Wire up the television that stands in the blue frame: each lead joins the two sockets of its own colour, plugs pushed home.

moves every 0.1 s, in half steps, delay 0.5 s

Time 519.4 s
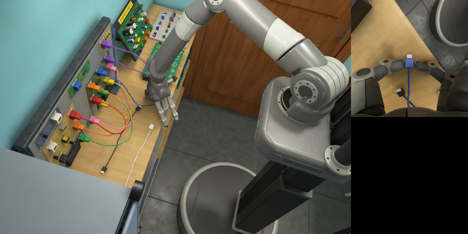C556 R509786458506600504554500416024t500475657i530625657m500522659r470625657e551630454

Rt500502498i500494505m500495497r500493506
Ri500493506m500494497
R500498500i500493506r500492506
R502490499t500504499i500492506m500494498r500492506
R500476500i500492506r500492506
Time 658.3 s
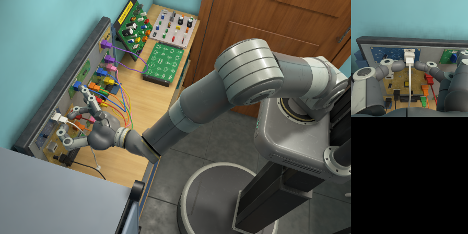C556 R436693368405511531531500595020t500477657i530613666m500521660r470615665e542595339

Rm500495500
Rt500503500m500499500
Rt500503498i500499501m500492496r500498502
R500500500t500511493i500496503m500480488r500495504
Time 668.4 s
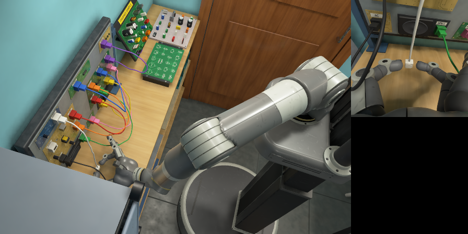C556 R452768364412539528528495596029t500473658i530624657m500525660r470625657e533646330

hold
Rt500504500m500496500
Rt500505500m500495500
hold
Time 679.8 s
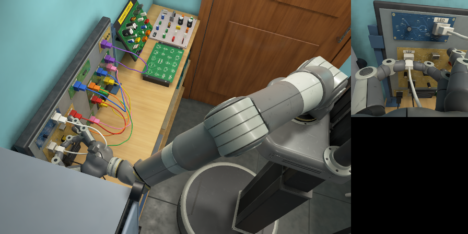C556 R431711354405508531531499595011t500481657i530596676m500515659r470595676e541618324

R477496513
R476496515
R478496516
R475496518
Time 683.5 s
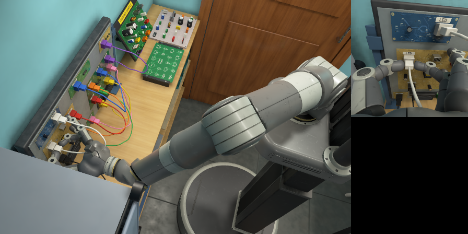C556 R429711354405508532532499595019t500477657i530596676m500519660r470595676e540618325

R546526481503500503500r500507495
R553526476504500505500i500502498
R554522474
R530510483i500502498
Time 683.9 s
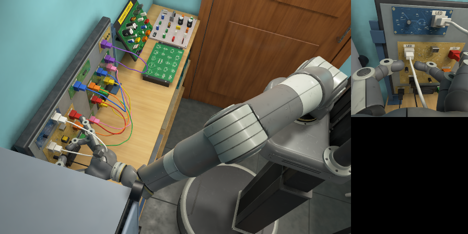C556 R435714352406505533533502594021t500476657i530619662m500520660r470616664e541621322

hold
R496502506501502502500
hold
hold
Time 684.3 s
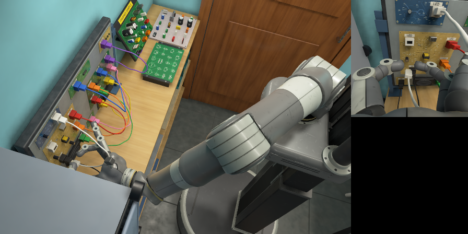C556 R441719350405505532532501595021t500476657i530623658m500521660r470624657e544625318

Ri500503497
hold
hold
hold
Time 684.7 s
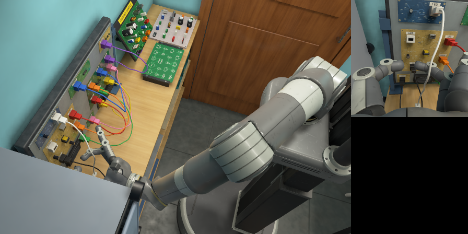C556 R445721347406502533533500594021t500476657i530622659m500521660r470624657e546627315

hold
hold
hold
hold
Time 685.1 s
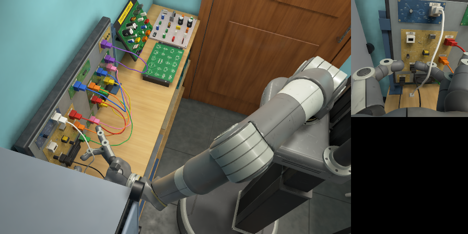C556 R445721347406502533533500594021t500476657i530622659m500521660r470624657e546628315

hold
hold
hold
hold
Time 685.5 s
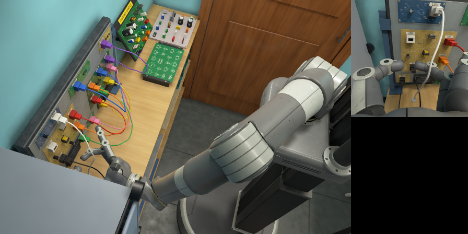C556 R445721347406502533533500594021t500476657i530622659m500521660r470624657e546628315

hold
hold
hold
hold
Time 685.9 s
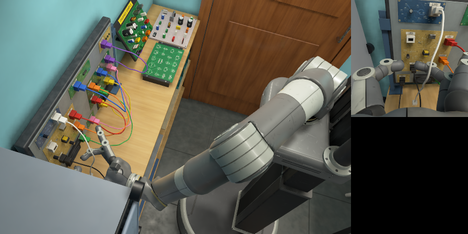C556 R445721347406502533533500594021t500476657i530622659m500521660r470624657e546628315

hold
hold
hold
R502498499
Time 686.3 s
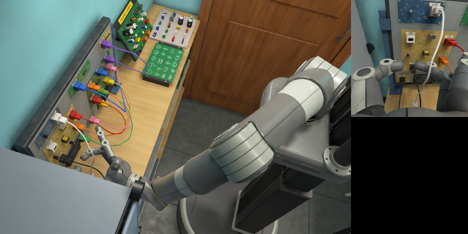C556 R445721347406502533533500594021t500476657i530622659m500521660r470624657e546628315

R500492496
R498484490499498498500
R498474484499496496500
R499466479498496494500
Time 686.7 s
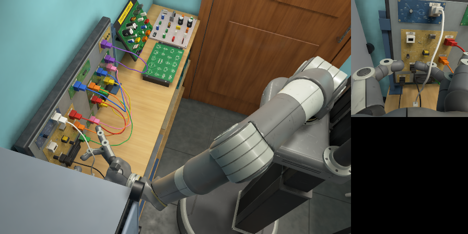C556 R445721347406502533533500594021t500476657i530622659m500521660r470624657e546628315

R501460478498498494500
R501458480498498494500
R503458486500498494500
R506458493498498494500
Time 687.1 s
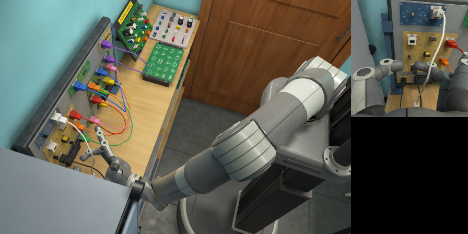C556 R445718346405503532532500595021t500476657i530622659m500521660r470624657e546626315

R508454497499500496500
R510450498499500496500
R509450497499500496500
R510456498499500496500
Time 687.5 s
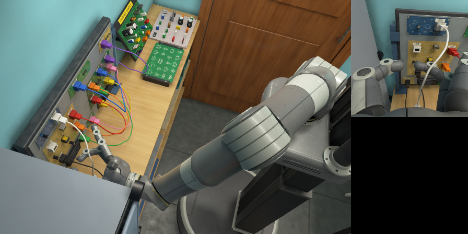C556 R445710341405508530530500595021t500476657i530622659m500521660r470624657e549615317

R510466498
R510476498499500496500
R512490504499504496500t500501501
R514498514499506496500
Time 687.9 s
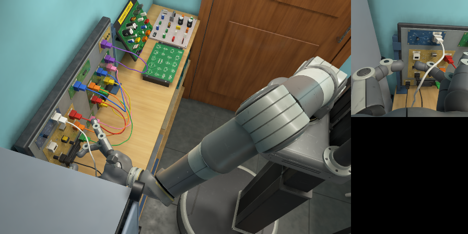C556 R447701340405511530530500595021t500476657i530622659m500521660r470624657e552603320

R518502525498508494500
R520502537498512494500
R521502539499514496500m500501501
R518502538499512496500
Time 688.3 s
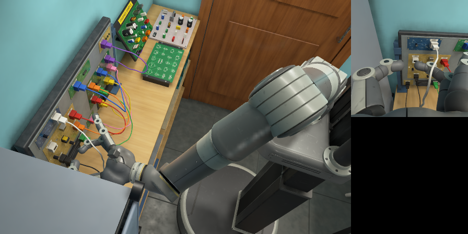C556 R449692340406514530530500595021t500476657i530622659m500521660r470624657e556594323

R513502529499510496500
R510500522499508498500
R506500511
hold
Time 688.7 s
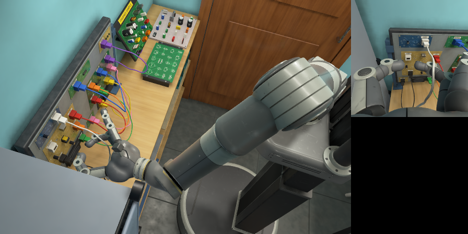C556 R454693346409518536537500593021t500477658i530622659m500521660r470624657e557591325

hold
hold
hold
hold
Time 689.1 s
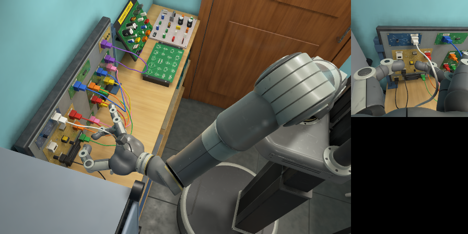C556 R456694352411520542543500590021t500477658i530622659m500521661r470624657e557589326

hold
hold
hold
hold
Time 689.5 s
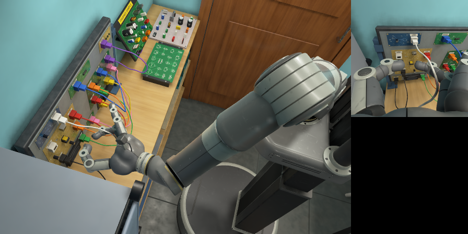C556 R456694352412520542543500590021t500477658i530622659m500521661r470624657e557589326

hold
hold
hold
hold
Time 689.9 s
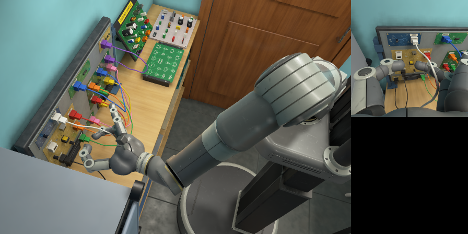C556 R456694352412520542543500590021t500477658i530622659m500521661r470624657e557589326

hold
hold
hold
hold
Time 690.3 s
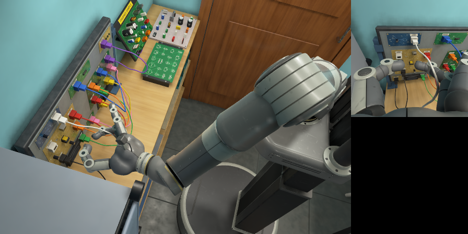C556 R456694352412520542543500590021t500477658i530622659m500521661r470624657e557589326

hold
hold
R501500508t500504500i500503497m500496500
R499500515502498499500t500505498i500501499m500491496r500498502
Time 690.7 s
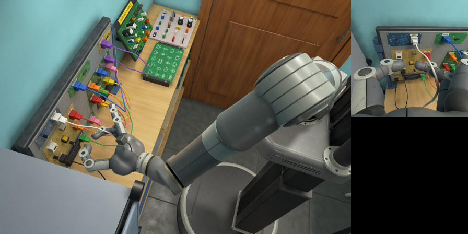C556 R456694352412520542543500590021t500477658i530622659m500521661r470624657e557589326

R496502525504496500500t500503500i500503497m500496500r500500499
R492502531506494504500t500506497i500502498m500490495r500498501
R490502531506494504500t500512494i500499501m500483490r500496504
R489504528505494502500t500500501i500505496m500502501r500503497
R483506523505494502500i500505496r500505496
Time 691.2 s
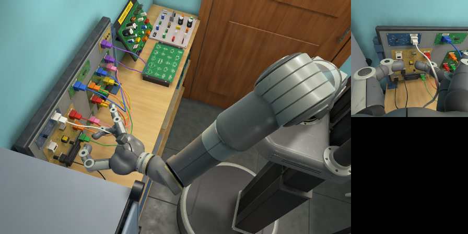C556 R456694353412520542543500590020t500477658i530622659m500521661r470624657e557589326

R477508519506496504500r500505495
R471510519506496504500t500497501i500502498
R466512519507496502500
R466510517505496502500
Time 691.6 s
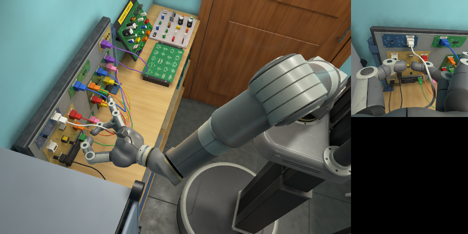C556 R455694359410517540540497592002t500484656i530620661m500509656r470619662e555591327

R468510516503496503500
R473504512503496501500
R479496508500496500500
R485486506494498502500
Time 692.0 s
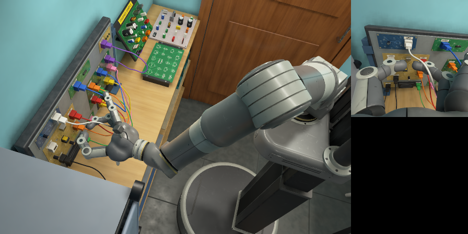C556 R450696363408513537536494593011t500482658i530624657m500516660r470624658e550596327

R486480503489498504500
R490480502489498504500
R492482503492498501500
hold
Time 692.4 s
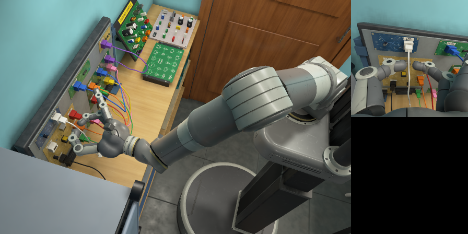C556 R442698367407510535534492594012t500481658i530625657m500517660r470625657e546601329

hold
hold
hold
hold
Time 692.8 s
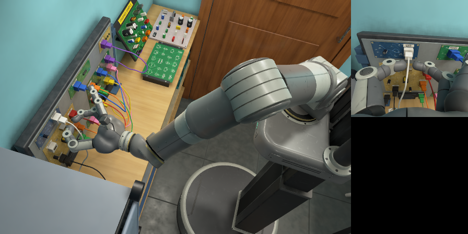C556 R439694367406510532532498595012t500481658i530625657m500517660r470625657e545598332

hold
hold
hold
hold
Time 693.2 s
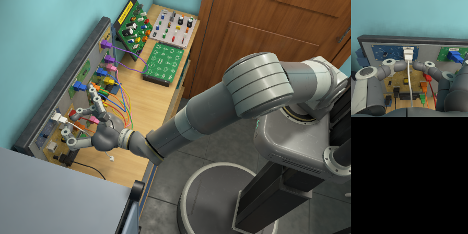C556 R439693367406511532532500595012t500481658i530625657m500517660r470625657e546597333

hold
hold
hold
hold
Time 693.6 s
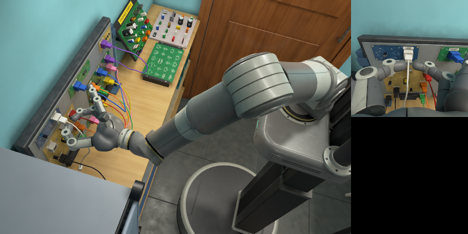C556 R439693368406511532532500595012t500481658i530625657m500517660r470625657e546597333

hold
hold
hold
hold
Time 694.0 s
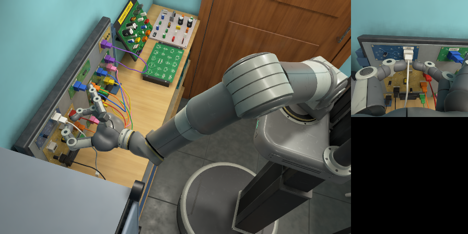C556 R439693367406511532532500595012t500481658i530625657m500517660r470625657e546597333

hold
hold
hold
hold
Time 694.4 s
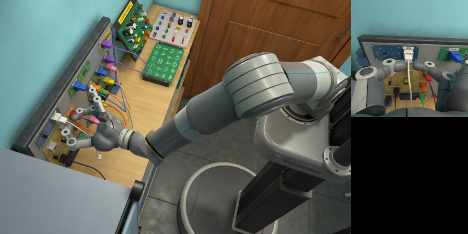C556 R439693367406511532532500595012t500481658i530625657m500517660r470625657e546597333

hold
hold
hold
hold
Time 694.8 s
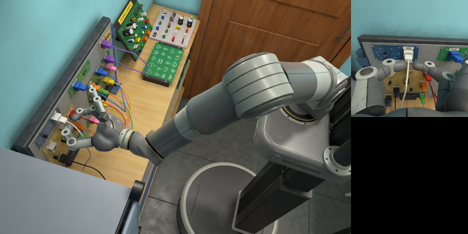C556 R439693367406511532532500595012t500481658i530625657m500517660r470625657e546597333

hold
hold
hold
hold
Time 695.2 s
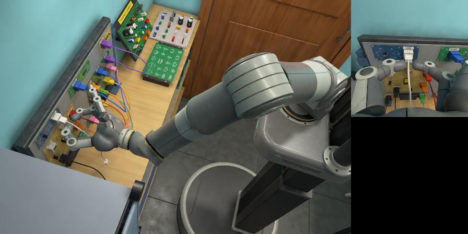C556 R439693367406511532532500595012t500481658i530625657m500517660r470625657e546597333

hold
hold
hold
hold
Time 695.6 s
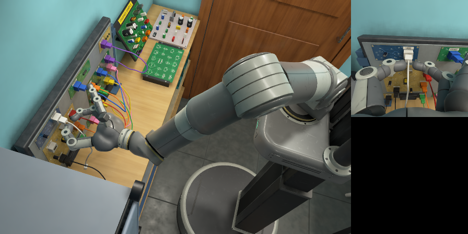C556 R439693367406511532532500595012t500481658i530625657m500517660r470625657e546597333

hold
hold
hold
hold
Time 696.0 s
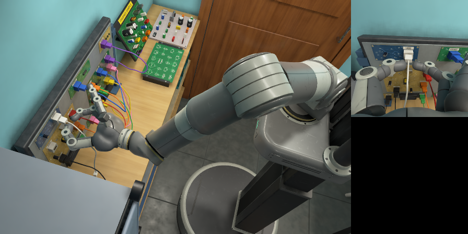C556 R439693367406511532532500595012t500481658i530625657m500517660r470625657e546597333

hold
hold
hold
hold
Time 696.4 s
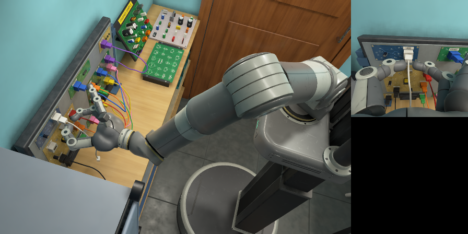C556 R439693367406511532532500595012t500481658i530625657m500517660r470625657e546597333

hold
hold
hold
hold
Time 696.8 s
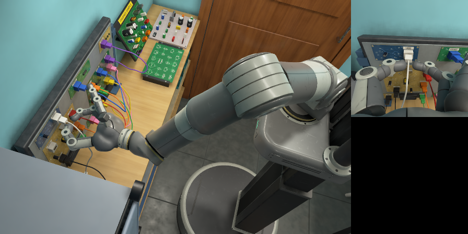C556 R439693367406511532532500595012t500481658i530625657m500517660r470625657e546597333

R497500499
R495500498
R492500501
R491498503
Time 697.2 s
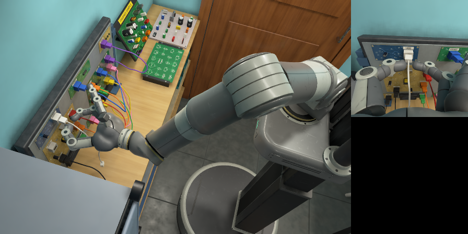C556 R439693367406511532532500595012t500481658i530625657m500517660r470625657e546597333

R489498504
R489500504
R491500503
R489498506
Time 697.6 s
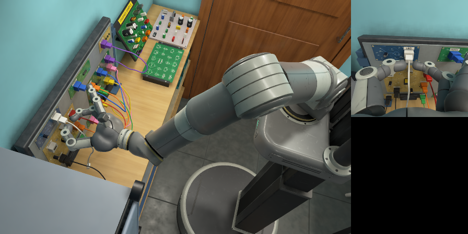C556 R438693367406511532532500595012t500481658i530625657m500517660r470625657e545597333

R486498509
R486498509
R490498508t500500501
R493498505
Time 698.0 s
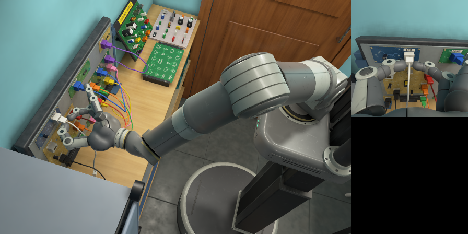C556 R436693368406511532532500595012t500481658i530625657m500517660r470625657e545597333

hold
Rm500498500
hold
Rt500502500
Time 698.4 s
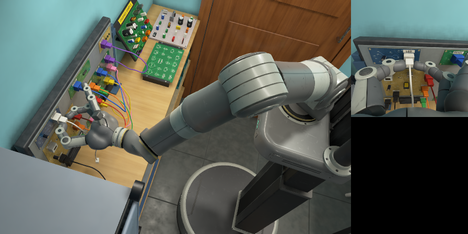C556 R434693369406511532532500595014t500480658i530625657m500518660r470625657e544598334

Rm500498500
Rt500502499
Rt500502499
hold
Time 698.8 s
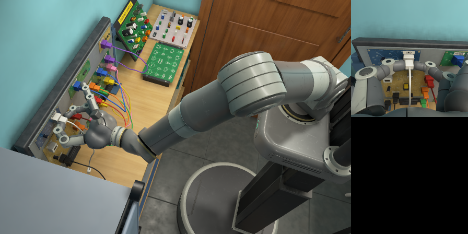C556 R433692369406511532532500595015t500480658i530625657m500518660r470625657e543598335

hold
Rt500503499
Rm500497499
Rt500508496i500497503m500486493r500497503
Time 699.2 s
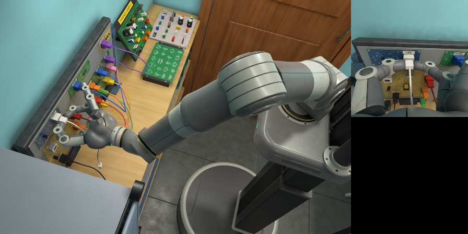C556 R433692369406511532532500595015t500480659i530625657m500518661r470625657e543598335

Rt500515491i500493506m500475485r500495505
Rt500521486i500493506m500467476r500493506
Ri500492506r500492506
R501500502t500522486i500492506m500469478r500492506
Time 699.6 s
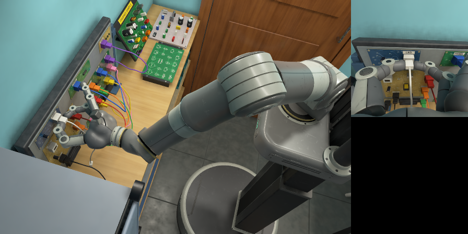C556 R433692369406511532532500595014t500480658i530625657m500518661r470625657e543598335

R499500503i500492506r500492506
R494500502i500492505r500492505
R489500506i500492505r500492505
R486498507i500492505m500468478r500492505
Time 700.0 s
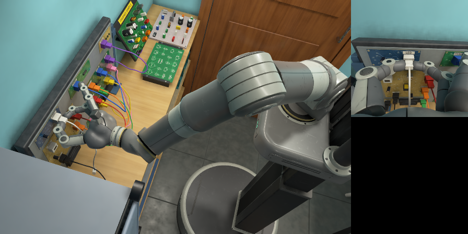C556 R433692369406511532532500595011t500481658i530619662m500515659r470621660e543598335

R482498509i500492505r500492505
R480498509i500493504r500492505
R481498511
R484498510
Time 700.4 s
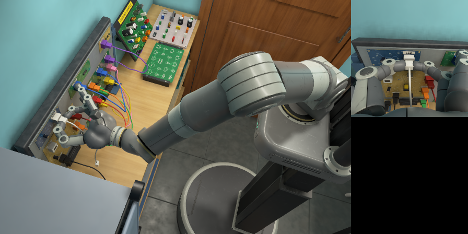C556 R433692369406511532532500595011t500481658i530610668m500516659r470611668e543598335

R493500505
R497500503
R497500503
R497500503
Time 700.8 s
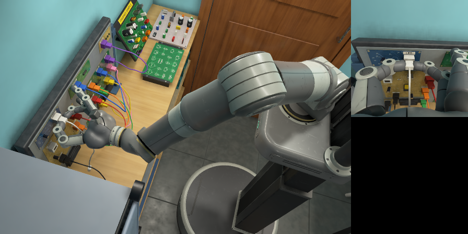C556 R433692369406511532532500595011t500481657i530601674m500516659r470601674e543598335

hold
hold
hold
hold
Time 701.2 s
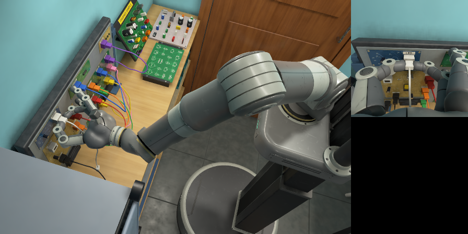C556 R433692369406511532532500595011t500481657i530599675m500516659r470598675e543598335

hold
hold
hold
hold
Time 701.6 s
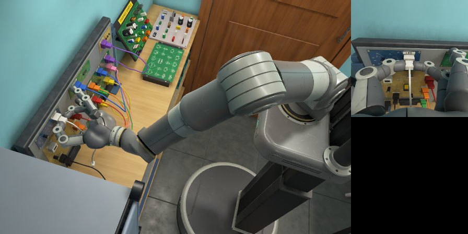C556 R433692369406511532532500595011t500481657i530599675m500516659r470598675e543598335

hold
hold
hold
hold
